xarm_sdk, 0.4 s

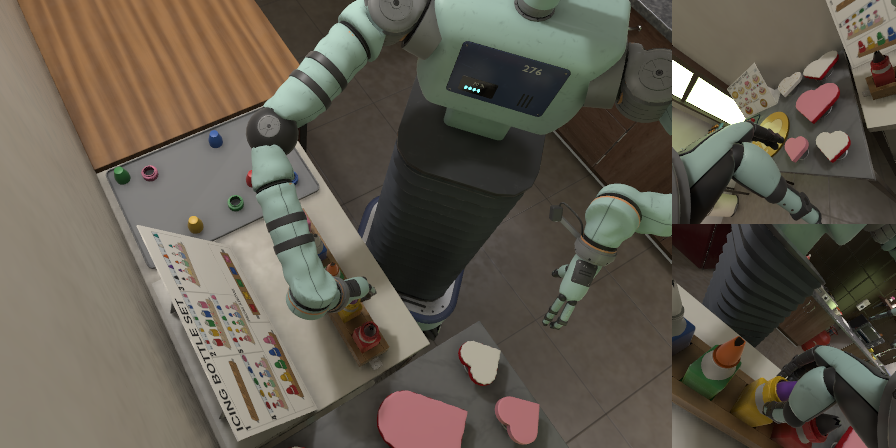R 453 -145 110, 0 -1 -100, -64 77 0, 29, tips 13 18 104, 17 60 105, 3 61 105. L 374 210 245, 0 0 -100, -100 0 0, 81, tips 13 10 103, 18 -89 104, 3 -90 105. Base. Camera 800 -135 1137, -44 -8 -90, -31 95 7
right.set_servo_cartesian([453.2, -144.9, 110.3, -179.9, -0.3, -140.0])
right.set_gripper_position(311)
right.move_thumb(12.7, 18.2, 104.2)
right.move_index(17.4, 59.9, 104.9)
right.move_middle(3.1, 60.7, 105.0)
left.set_servo_cartesian([374.2, 209.8, 245.2, 179.9, -0.1, -90.0])
left.set_gripper_position(850)
left.move_thumb(12.7, 10.3, 103.3)
left.move_index(17.8, -89.1, 104.3)
left.move_middle(3.4, -89.6, 105.2)
base.move(0.0, 0.0, 0.0)

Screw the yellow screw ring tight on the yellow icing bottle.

right.set_servo_cartesian([453.4, -144.7, 107.7, -179.9, 0.1, -187.2])
right.set_gripper_position(158)
right.move_thumb(15.7, 45.9, 94.9)
right.move_index(16.7, 41.2, 99.2)
right.move_middle(3.6, 50.1, 101.9)
left.set_servo_cartesian([374.2, 209.8, 244.7, 179.9, 0.0, -89.9])
